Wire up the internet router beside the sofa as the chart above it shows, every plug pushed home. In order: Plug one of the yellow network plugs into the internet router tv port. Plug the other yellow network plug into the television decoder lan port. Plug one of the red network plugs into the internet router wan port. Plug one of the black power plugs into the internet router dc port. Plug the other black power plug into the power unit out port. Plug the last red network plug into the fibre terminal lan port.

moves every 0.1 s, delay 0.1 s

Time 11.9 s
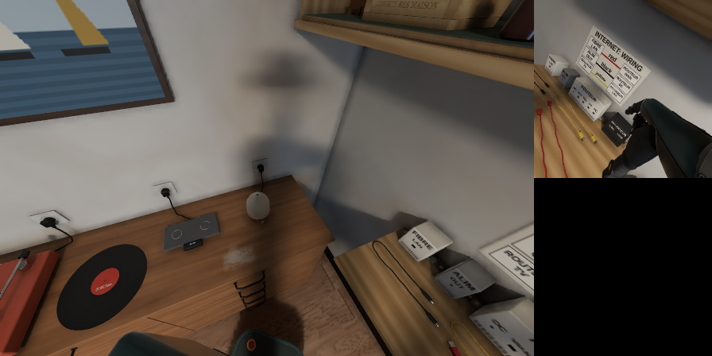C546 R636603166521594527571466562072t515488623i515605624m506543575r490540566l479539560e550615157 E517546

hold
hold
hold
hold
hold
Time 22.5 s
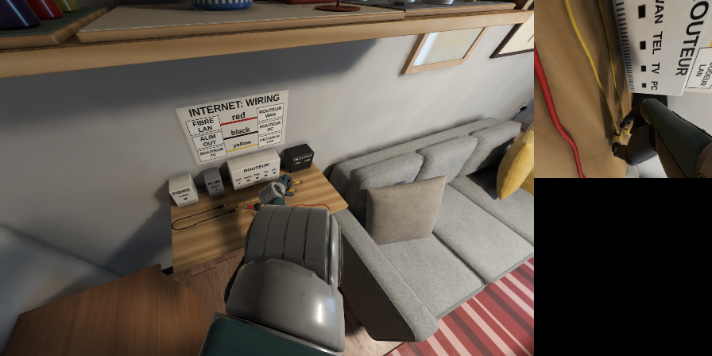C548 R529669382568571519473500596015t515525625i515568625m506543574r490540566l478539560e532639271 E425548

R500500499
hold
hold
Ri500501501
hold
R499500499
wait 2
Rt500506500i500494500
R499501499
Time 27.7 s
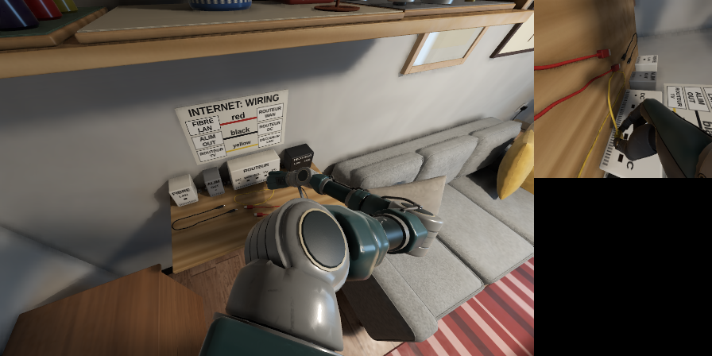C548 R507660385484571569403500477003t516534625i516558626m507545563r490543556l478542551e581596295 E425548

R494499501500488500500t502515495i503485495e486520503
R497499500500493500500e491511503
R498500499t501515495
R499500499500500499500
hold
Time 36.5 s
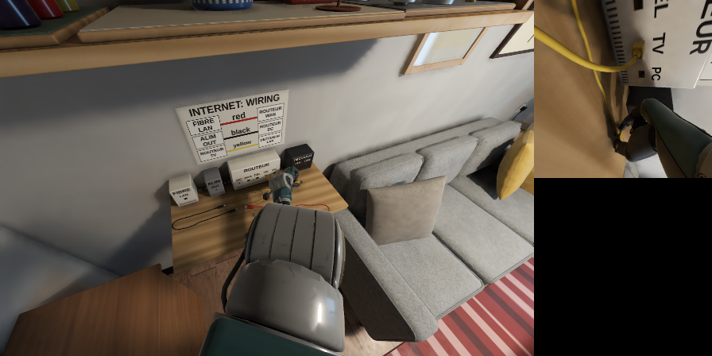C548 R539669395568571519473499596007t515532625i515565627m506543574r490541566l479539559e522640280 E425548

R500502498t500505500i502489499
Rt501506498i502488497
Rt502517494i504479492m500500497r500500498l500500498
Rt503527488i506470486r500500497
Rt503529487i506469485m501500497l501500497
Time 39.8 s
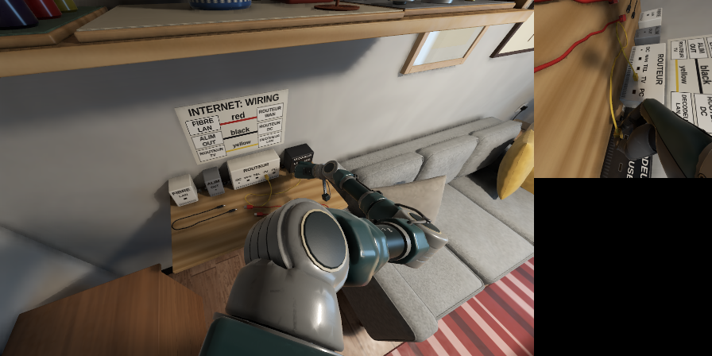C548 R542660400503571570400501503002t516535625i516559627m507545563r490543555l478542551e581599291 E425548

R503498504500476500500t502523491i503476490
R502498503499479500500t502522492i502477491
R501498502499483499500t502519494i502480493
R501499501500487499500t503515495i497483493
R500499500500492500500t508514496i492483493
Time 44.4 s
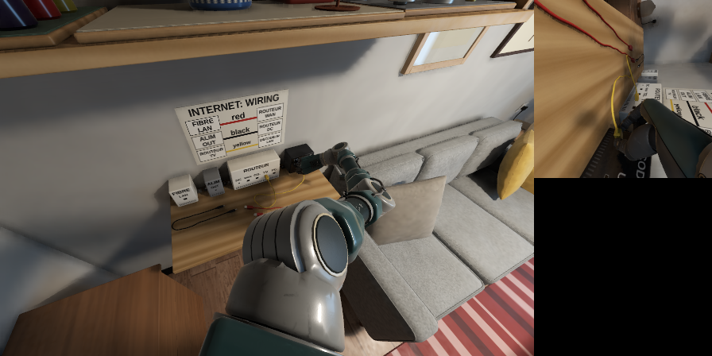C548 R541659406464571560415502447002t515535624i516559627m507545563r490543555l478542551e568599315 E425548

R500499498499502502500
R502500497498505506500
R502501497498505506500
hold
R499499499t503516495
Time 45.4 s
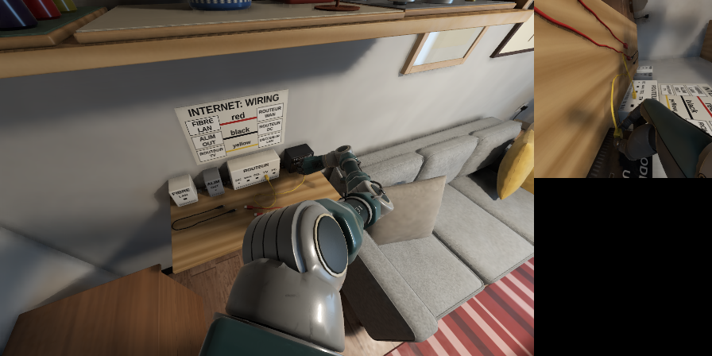C548 R543659406463570561413495452002t515534625i516559627m507545563r490543555l478542551e568600314 E425548

R497498499
hold
hold
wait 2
R499499498499500502500
R498500499498500503500
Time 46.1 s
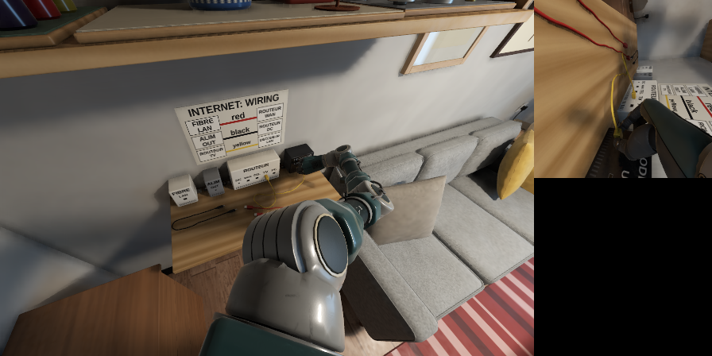C548 R542659406463570561413495452002t516534625i516559626m507545563r490543555l478542551e568600314 E425548

R497500502t503517495i502484495
R495499505500500501500
R496499506
R496499505
hold
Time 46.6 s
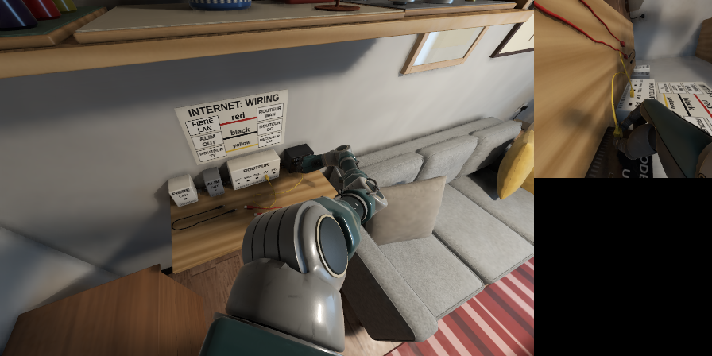C548 R542659407460570560413491452002t517535625i516560627m507545563r490543555l478542551e565600318 E425548

Rt501517493i503479492
Rt501520492i504476491
Rt502523491i505474489
Rt502525490i506472488
R498499498t502529487i506468485
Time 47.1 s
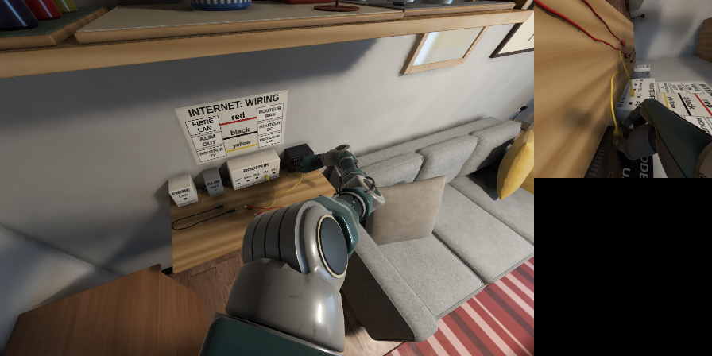C548 R541659409460570560413491452001t517536624i515559627m507545563r490543555l478542551e564600319 E425548

R500499494
R501499492
R501499493t501522492i505475490
Rt500514495i503483494
Ri503483494
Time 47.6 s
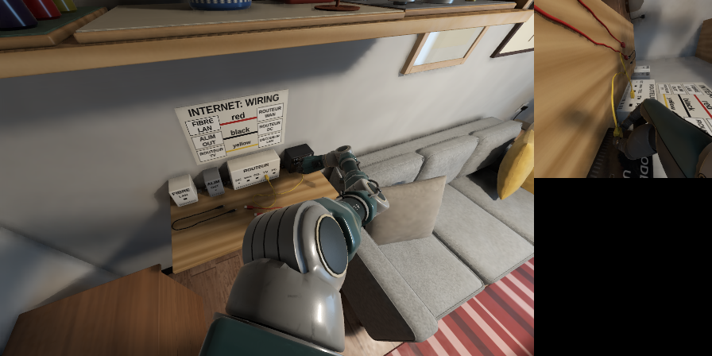C548 R542659406460570560413492452001t517535625i515559627m507545563r490543555l478542551e566600316 E425548

Rt500515495
hold
hold
hold
R498498500
R497498502
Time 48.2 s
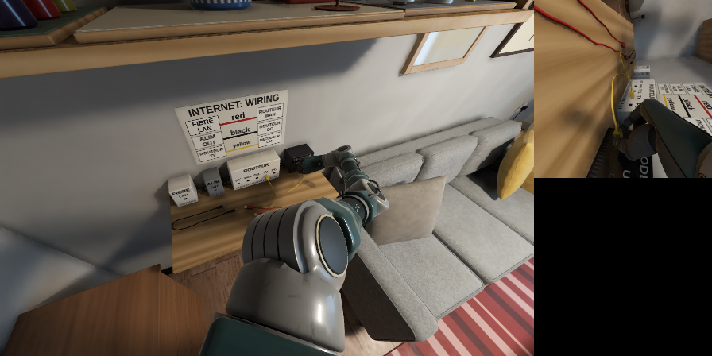C548 R542659406460570560413492452002t517535625i515559627m507545563r490543555l478542551e566600316 E425548

R496498504
R496499504
R496499503
Rt499517494i503482493
Rt500520493i504479492
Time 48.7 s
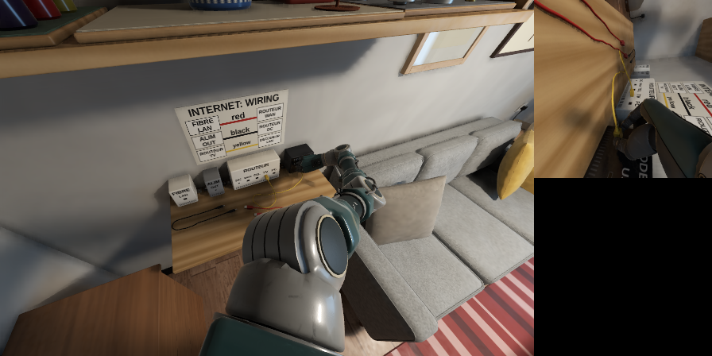C548 R542659408460570560413492452002t517535625i515559627m507545563r490543555l478542551e564600319 E425548

Rt500523491i504476490
Rt500525490i504474489
Rt501528488i503471487
R497499499t501530487i502469485
Rt503536482i505463480
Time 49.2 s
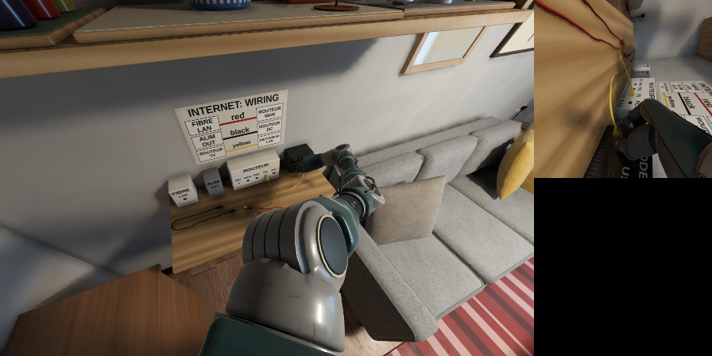C548 R541659409460570560413492452001t516535624i518559627m507545563r490543555l478542551e564600319 E425548

Rt504537481i508462479
R497499502500499500500
R495499506500497500500t504536482
R494499510500495500500
R493499511500494500500
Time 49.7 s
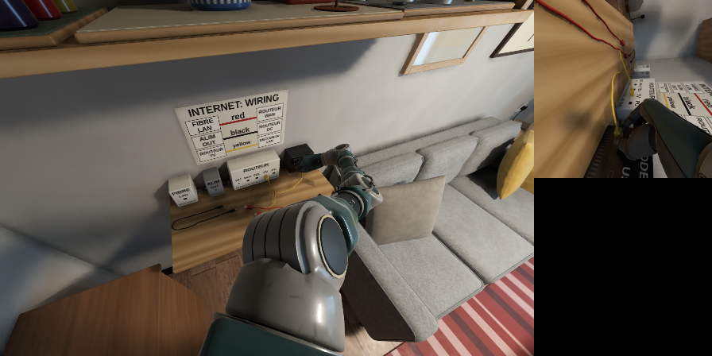C548 R541659410459570559414491451001t516536624i516559627m507545563r490543555l478542551e562599322 E425548

R493497511
R491496511501499499500i509460478
R491497508e480490520
hold
hold
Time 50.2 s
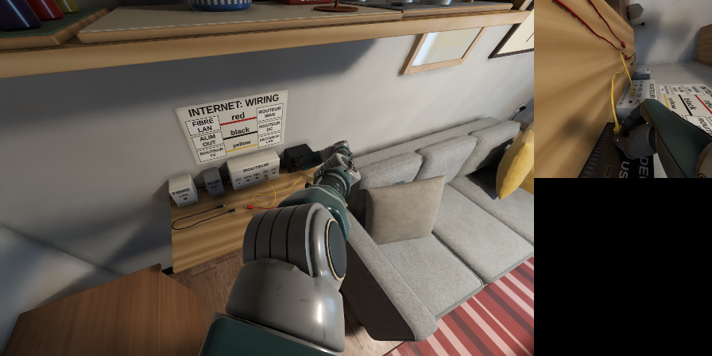C548 R541659413457571556416492446000t519539623i515562627m507545563r490543555l478542551e550593336 E425548

hold
R493498503t500523490i506469487e507506493
R493497501t500507498i502490498e517511485
R494497500t499500500i500501500e516511485
R494497500t499499500i500501500e507505493
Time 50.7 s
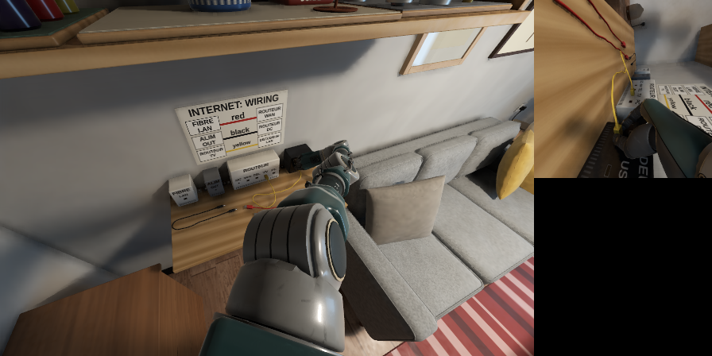C548 R541659413457571556416492446000t520539624i515562627m507545563r490543555l478542551e552594334 E425548

R495498499t498499499i499502499e501501499
R495495499t498498500i499503500e501500500
R496484497t497493500i499506499m500500502r500499502l500499501e515501488
R496471494500501501500t495489501i499508499m500499505r500499504l500499504
R492468486497506503500t492488501i499506498m500499504r500498507l500499503
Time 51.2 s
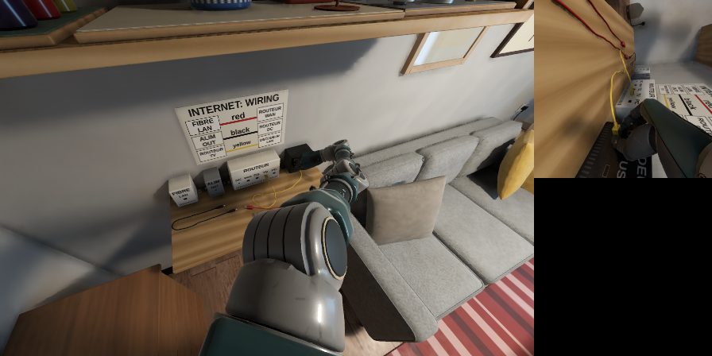C548 R541657412457571556416492446005t522535624i515565627m507545563r490543556l478541551e557595328 E425548

R487475478493513505500t491488501i500501499m500499507l501499505
R481484473488518507500t494494500i500498500m500500504
R476491473486521508500t499502500i500497500m500501504r500500502l500500503
R473497474484523509500t502505500m500500502r500500502l500500502
R473500474484524509500i500498500m499500502e513509463
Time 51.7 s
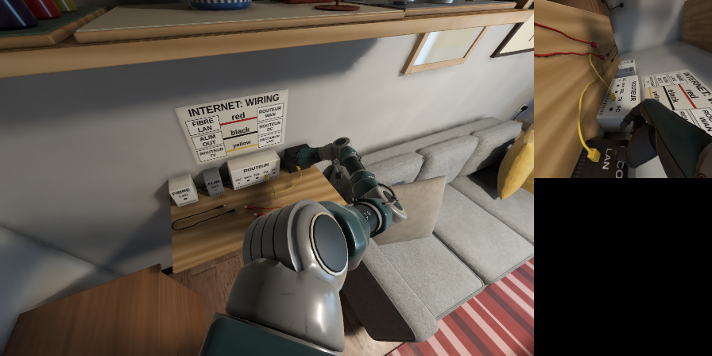C548 R535647404463575554409481464019t513522624i515569625m507543571r490541563l479540557e573600307 E425548

R473500474484524509500m499500502r500500502e508511465
R473500474484524509500m500500502l500500501e504512467
R472500474484524510500m500500502e499515469
R472501475484523509500r500500501e498513471
R473501475484523509500l501499501e495514474
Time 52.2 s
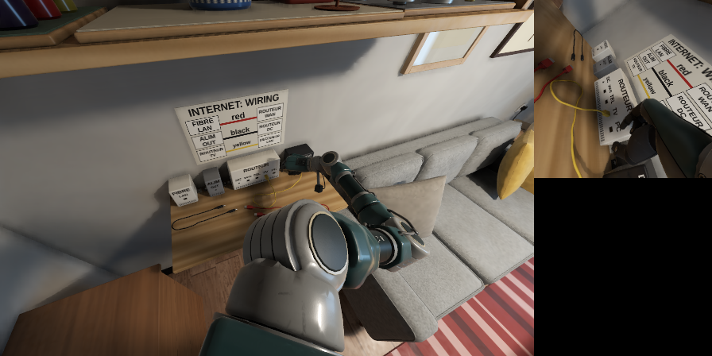C548 R521648389473586543409463516013t515527624i515567626m506543574r490541565l478540559e578605288 E425548

R473500475484523509500e492516475
R473500475484524509500e490517476
R473501475483524509500e493511481
R473501475483524509500
R473502476483524509500
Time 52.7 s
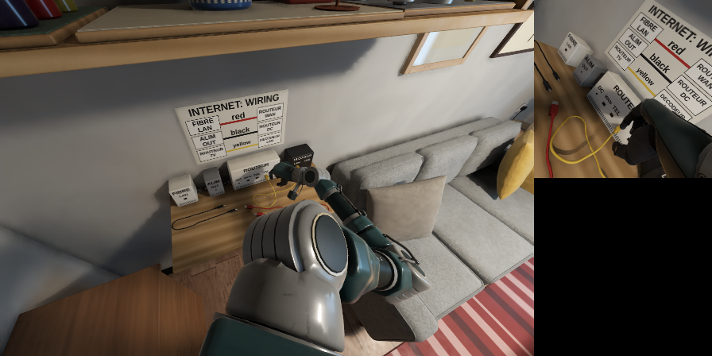C548 R510648378474592530427461557013t515527624i515567626m506543574r490540566l479539560e575612275 E425548

R473502476483524509500
R473502476483524508500
R475504476484523508500
R476506477484523508500
R479510480485521507500e470517490
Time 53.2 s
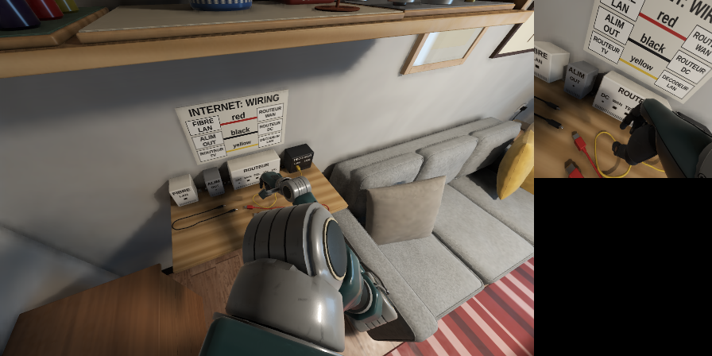C548 R498649366469594514463475590013t515527624i515567626m506543574r490540566l479539560e558627264 E425548

R482513484486519506500e487507498
R488519490488516505500e498501502
R493524495490513505500e498501502
R496521498494508503500e500500502
R498511499
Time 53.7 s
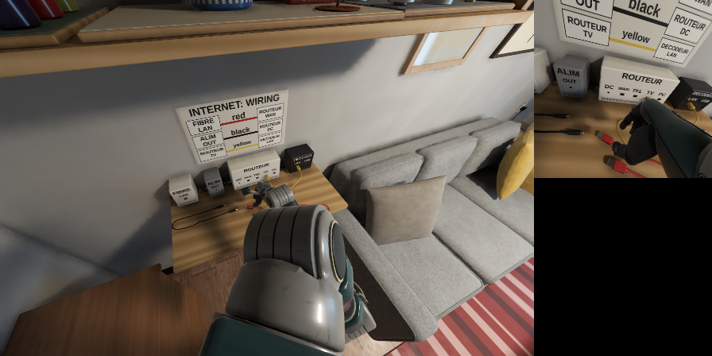C548 R489657358461592502499498600013t515527624i515567626m506543574r490540566l479539560e549632261 E425548

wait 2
R499499499500500500500
hold
R498502500t500498500i500501500
R494510501500501500500e501500505
R490518502500502500500e503500508
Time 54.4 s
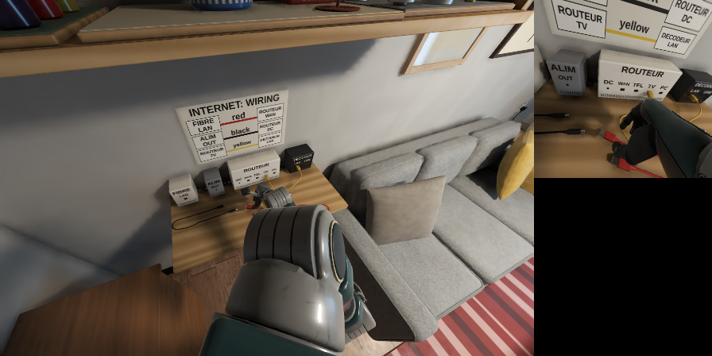C548 R488660358460591501502500600013t515527624i515567626m506543574r490540566l479539560e549632261 E425548

R490520501500502500500e507498510
R492517500e509496510
R495512499e509495509
R497507499e506496507
R498503499e503498505
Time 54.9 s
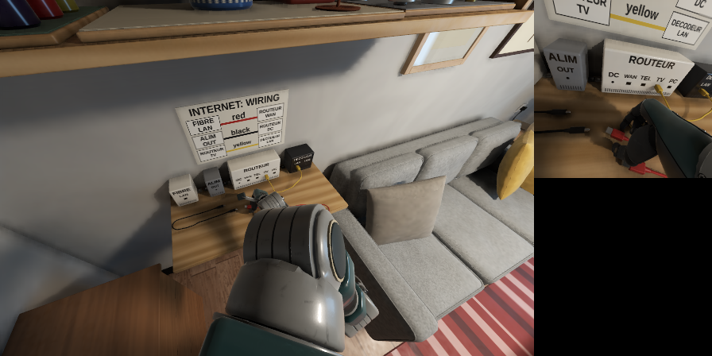C548 R484668358460591502504500600016t515525624i515568626m506543574r490540566l479539560e552630264 E425548

hold
hold
Rt500503500i500496500
Rt500505500i500494500e502499503
hold
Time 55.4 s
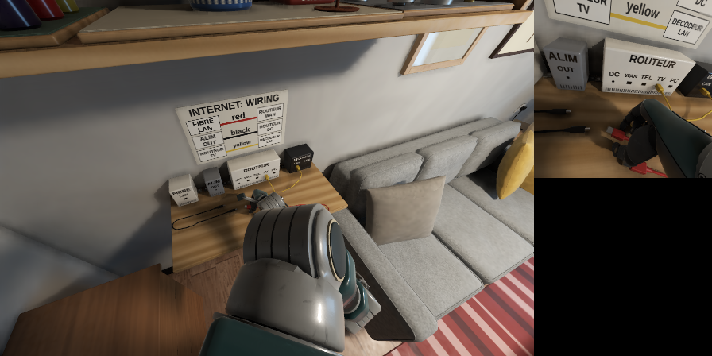C548 R484669359459591502504500600015t515525624i515568626m506543574r490540566l479539560e553630266 E425548

Rt500505500i500493500e504498504
Rt500505500i501494500
Rt500505500i501494500
Rt499506500i501493500
Rt499507500i500494500
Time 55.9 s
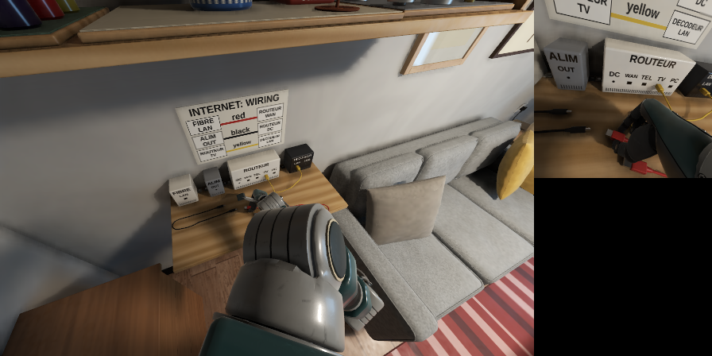C548 R484669359459591502504500600006t516529625i516558626m506543574r490540566l479539560e555629267 E425548

Rt500507498i501494498
Rt501517494i503485493m500500497r500500497l500500498
Rt502526489i505477488
Rt502529489i505476488m500500497l501500497
Rm500500497r500500497l501501497
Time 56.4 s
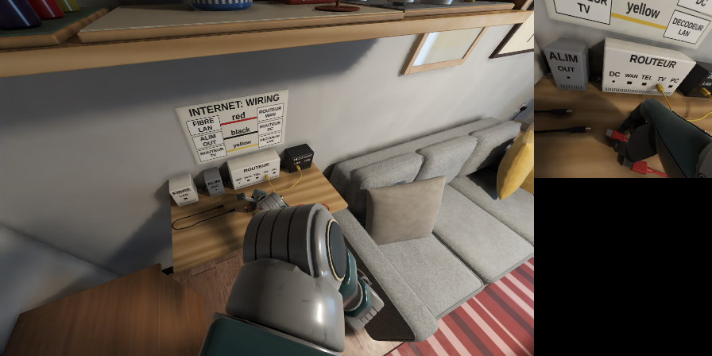C548 R484669359459591502504500600003t516531625i516555625m506543572r490540564l479539558e555629267 E425548

Rt502527490m500500497
Rm500500497r500500497l500500498
Rm500500497r500500497l500500498
hold
Rm500500497r499500497l500501498
hold
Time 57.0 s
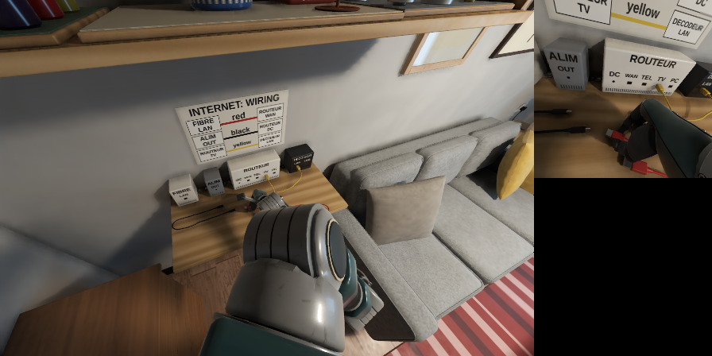C548 R484669359459591502504500600003t516531625i516555625m506544568r491540560l479540554e555629267 E425548

Rm500500497r500501498l500501498
R499499500500501499500
R499490502500507499500e497502503
R499481505500513500500m500501498r499501499l500501499e495503506
R500479507500521500500t501520493i503483493e489506509
R500485509500527499500t500513496i502489496r499501499e483509513
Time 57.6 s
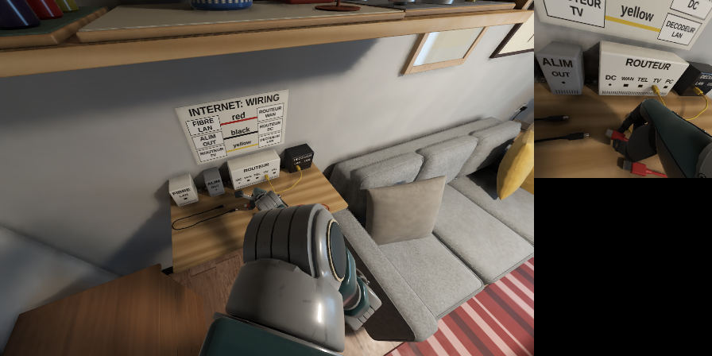C548 R484665360460592505513500599003t516531625i516555625m506544564r490541557l478541551e554630267 E425548

R500490511500530499500t500515496i502488496r500502499e483509520
R500493512500530499500t501517495i503484494e485506528
R500496512499531499500t502519493i503481492e486503535
R500497512499531499500t503521492i504478490e478505532
R500497511500530499500t503524491i505476489e466510523
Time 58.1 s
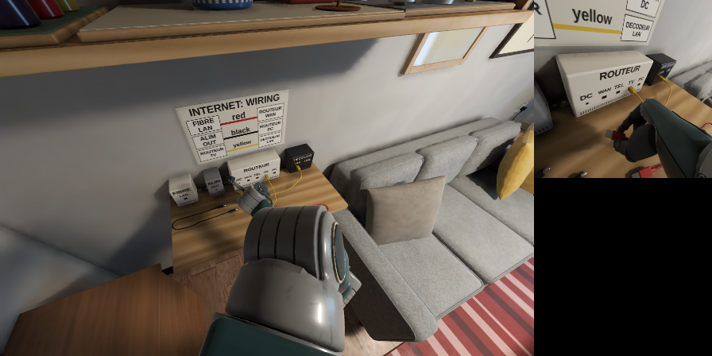C548 R485660366468592523559501581004t515532624i516556626m506545562r490543556l478542551e547633278 E425548

R500498510500528499500t503526490i505474488e459512515
R499498509500525499500e461510513
R500499508499521499500t503523492i504478490
R500499506499517499500t503515495i503486494
R501499504500513499500t503512497i502488496
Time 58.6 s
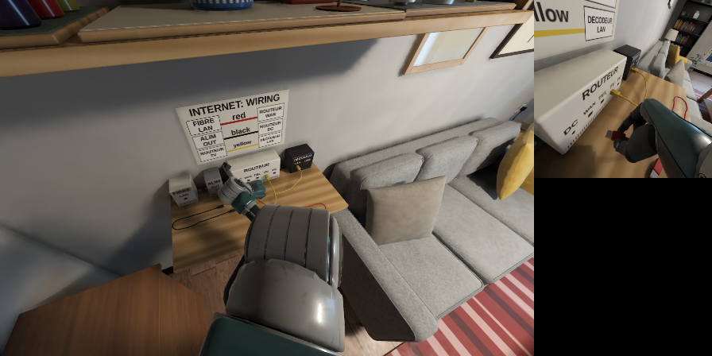C548 R486659372482592534589501546003t514532624i517556626m506545562r490543556l478542551e530637286 E425548

R500499502500507500500
Ri500487495
R500499499500500500500
hold
hold
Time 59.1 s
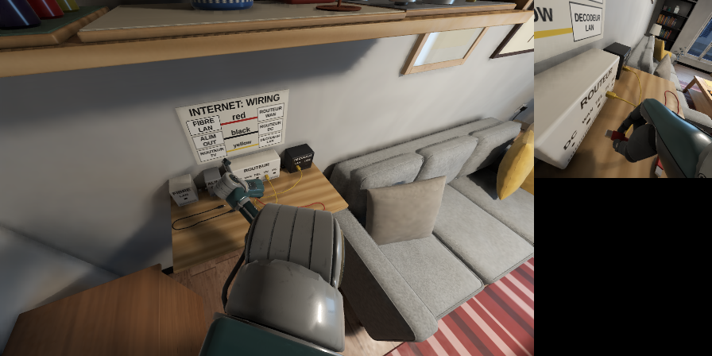C548 R486659373486592535594501534004t515531625i516556626m506545562r490543556l478542551e524638287 E425548

hold
hold
hold
hold
hold
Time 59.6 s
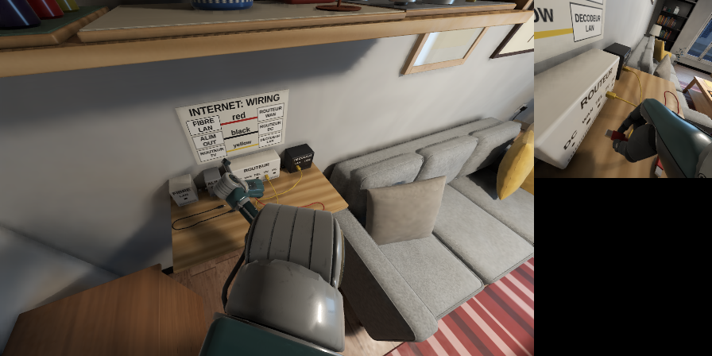C548 R486659373486592535594501535004t515531625i516556626m506545562r490543556l478542551e524638288 E425548

hold
hold
hold
hold
hold
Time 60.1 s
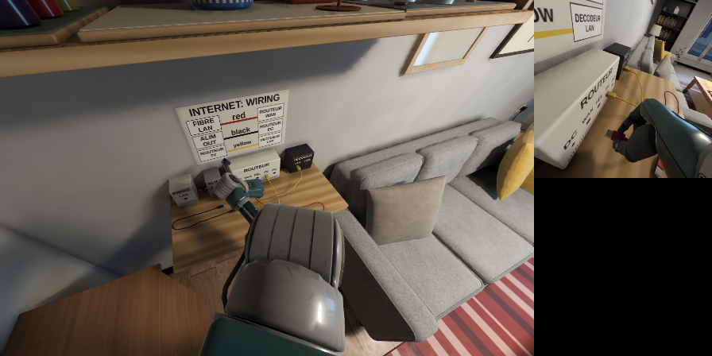C548 R486659373486592535594501535004t515531625i516556626m506545562r490543556l478542551e524638287 E425548

hold
hold
hold
hold
hold
R499499509499501501500
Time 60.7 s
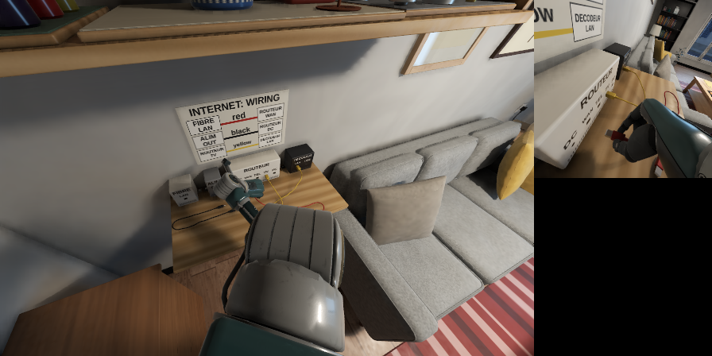C548 R486659373486592535594501535004t515531625i516556626m506545562r490543556l478542551e524638287 E425548

R497499519498501502500
R496498523498501503500
R497499519
R498499510500501501500
hold
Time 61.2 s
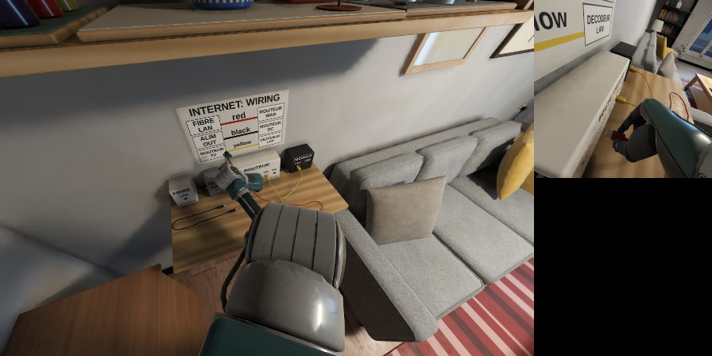C548 R485659381484593533594504533004t516531625i516556626m506545562r490543556l478542551e520637293 E425548

hold
R501499498
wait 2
R501499499
R502499499
R503500499t503514496i502489496
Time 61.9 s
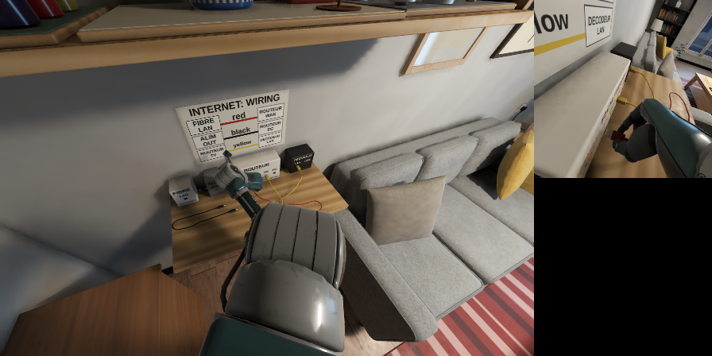C548 R484659382484593534594505533004t516531625i516556626m506545562r490543556l478542551e519637294 E425548

hold
hold
hold
R498499498
R497498498
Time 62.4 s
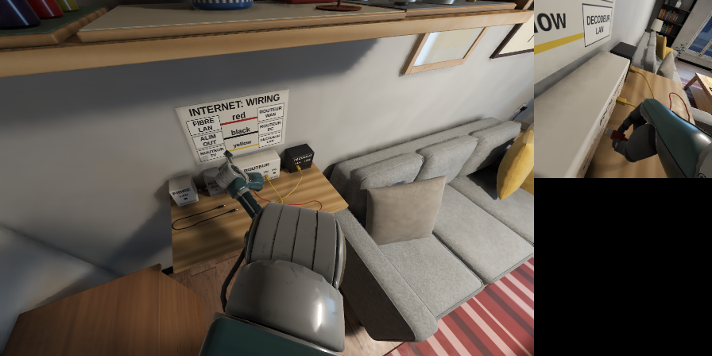C548 R485659382484593534594504533004t517531625i516556626m506545562r490543556l478542551e520637294 E425548

R496498501e499498506
R496499505
R497500507
R498500505t501513496i502488495
R499498502
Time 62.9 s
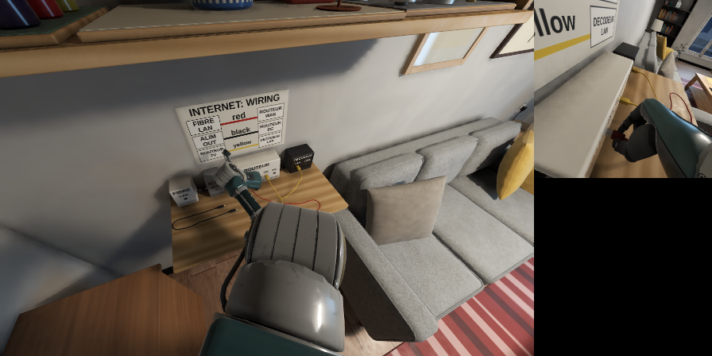C548 R483659384484593533594504533004t516531625i516556626m506545562r490543556l478542551e519636296 E425548

Rt502515495i503485494
Rt502517494i503482493
Rt503520493i504479491
Rt503522492i504477490
Rt504529488i506470485
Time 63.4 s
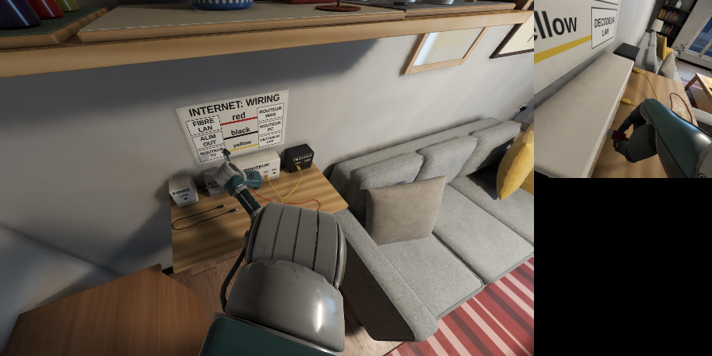C548 R483659384484593533594504533003t515532624i516556626m506545562r490543556l478542551e518636297 E425548

R499499500500502501500t504530487i506470484
R497499501500506501500i506470484
R494499504500509500500t505530487
R492499507500511500500
R491499509501512500500
R491499510501511500500
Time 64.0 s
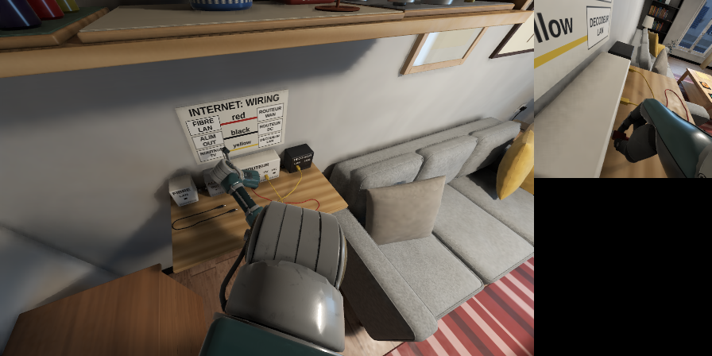C548 R482658386488593534597505522002t514533624i516557626m506545562r490543556l478542551e512636299 E425548

R490499512501508500500
R491499512501505501500t510528488
Rt509527489
hold
hold
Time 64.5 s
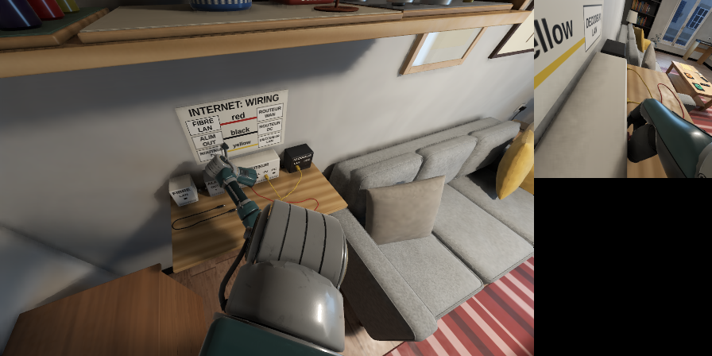C548 R480658389493593535600505509000t507537622i516559626m506545562r490543556l478542551e505634303 E425548

R495499502t506513496i503482494
R496499501t501500500i500499500
R497499500t501498500i500500499
Rt501497500i500500499
Rt500497500i500499499
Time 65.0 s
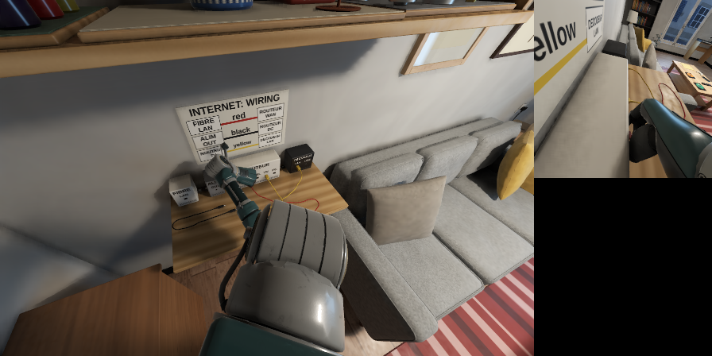C548 R480658389492593536599505509002t507537622i515563627m506545562r490543556l478542551e505634302 E425548

R499497496t500496500i500499499
R502485492t503491502i500504499m500499504r500498504l500499503
R504473488t506492502i500504498e494502494
R507467482t506495502m500499508r500498507l501498506e487504486
R509472479t505498501i499500500m500500505r500500504l500499503e483505481
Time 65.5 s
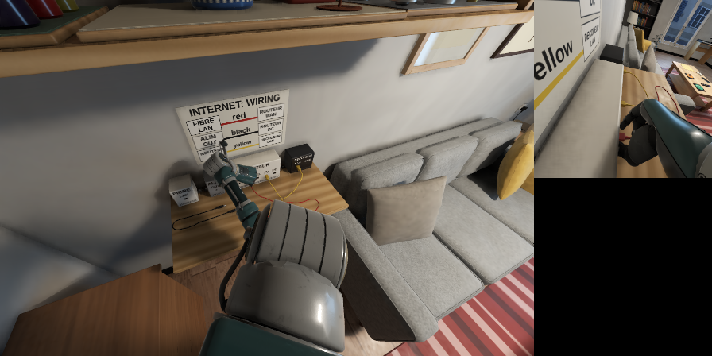C548 R481651385492593536599505509013t511528624i515568625m506544566r490541559l478541553e505634301 E425548

R507483485500500499500m500500506r500500504l500500503e489504487
R504494493m500499503r500500502l500500502
R501499499m500500503r500500502
Ri500499500m500500502r500500502
Rl501500501
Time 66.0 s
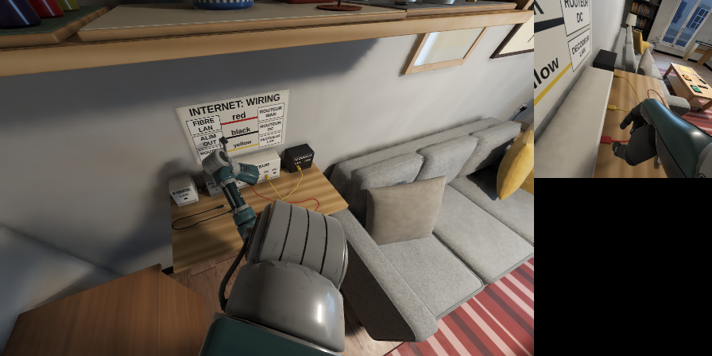C548 R483646381492593536599505510013t514527624i515568626m507543573r490541564l478540558e501636295 E425548

Rr500499501
hold
Rt501496501i500505501
Rt500484502i499518502
Rt500471501i500530500
Rt500467498i500531497l500499501
Rt500475497i501521496
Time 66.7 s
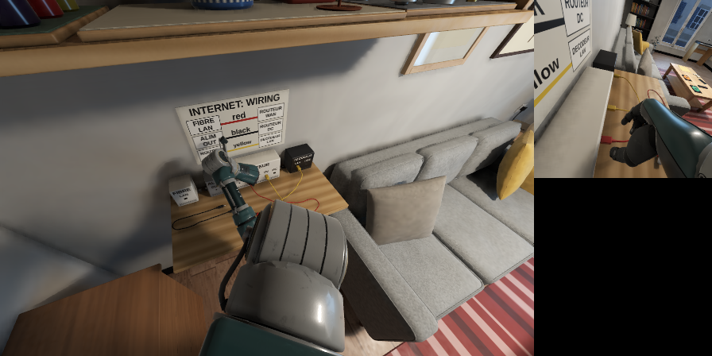C548 R483646381492593536599505510036t515512626i514585628m507543574r490540566l479540559e501636295 E425548

hold
hold
hold
R495501492500506500500t500503501i500498501
R489503484500512500500t500509502i500492502e477498493
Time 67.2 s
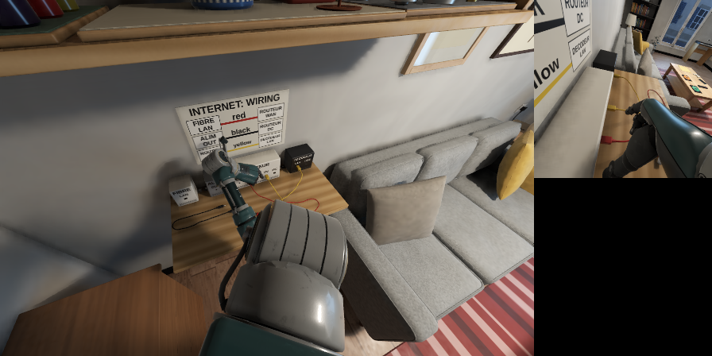C548 R483646381492593536599505510071t515488623i515605624m507543574r490540566l479539560e501636295 E425548

R482505476500519500500t500514501i500489501e455495483
R479506472499523499500t501513499i500488500e441490476
R476506469499525499500t501510495i500493499e434483474
R475506468499526498500t500509490i500492491e437477476
R476507468499527498500t501511484i501489483e442472479
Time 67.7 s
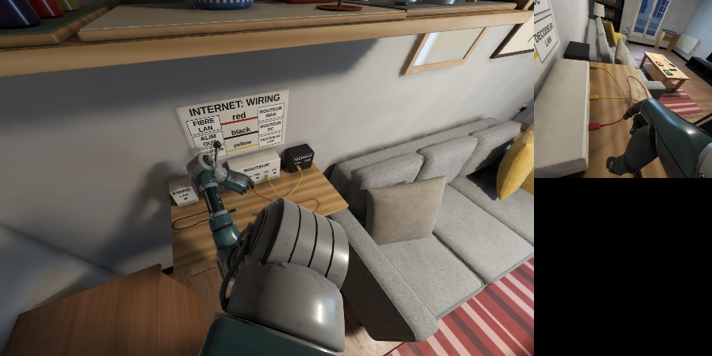C548 R475648370504593536597504477047t515504623i515590625m507543574r490540566l479539560e479632286 E425548

R476508469499527499500t501510486i501489483e448469484
R477509471500525499500t501512491i501490490e455468488
R479511473500524499500t501511497i501490497e463470493
R484515477499522499500t501511499i501489500e474476499
R489520483499518500500t499500500i500499500e486485505
